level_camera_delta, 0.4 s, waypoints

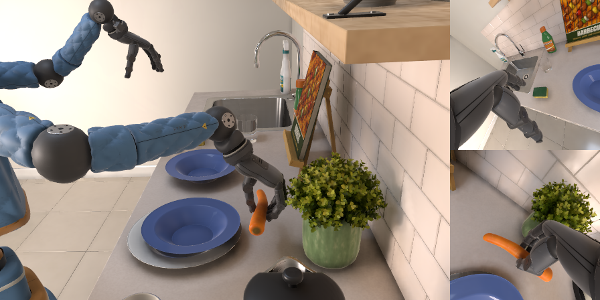R 58 461 750, -10 99 2, 98 10 -15, 20, tips 17 26 124, 25 63 125, 6 63 125, -14 63 121. L -280 247 1279, 0 100 0, -75 0 -66, 96, tips 17 13 122, 29 -106 123, 6 -107 125, -18 -107 121. Camera 558, -2 39 92, 100 6 0

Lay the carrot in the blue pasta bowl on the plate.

R479480503500493500485t501519495i499490497m500494498r500497499 L501500500500500500500
